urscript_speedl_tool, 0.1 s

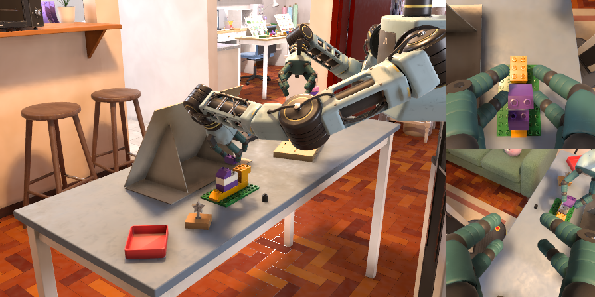R 221 274 1332, -14 63 -76, -99 -3 16, 44, tips 19 -30 131, 19 30 131, -19 30 131, -19 -30 131. L 30 427 1196, 40 78 48, 77 -1 -64, 26, tips 19 21 131, 19 -21 131, -19 -21 131, -19 22 131. Base. Camera 1353, 0 33 94, 100 1 0

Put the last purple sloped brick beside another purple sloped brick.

speedl(in_tool([0.003, -0.004, 0.001, 0.00, 0.00, 0.00]), a=5) # right
rq_move(156) # right
set_thumb([0.000, 0.000, 0.000]) # right
set_index([0.000, 0.000, 0.000]) # right
set_middle([0.000, 0.000, 0.000]) # right
set_ring([0.000, 0.000, 0.000]) # right
speedl(in_tool([-0.002, 0.002, -0.002, 0.00, 0.00, 0.00]), a=5) # left
rq_move(196) # left
set_thumb([0.000, 0.000, 0.000]) # left
set_index([0.000, 0.000, 0.000]) # left
set_middle([0.000, 0.000, 0.000]) # left
set_ring([0.000, 0.000, 0.000]) # left
set_base([0.000, 0.000, 0.00])
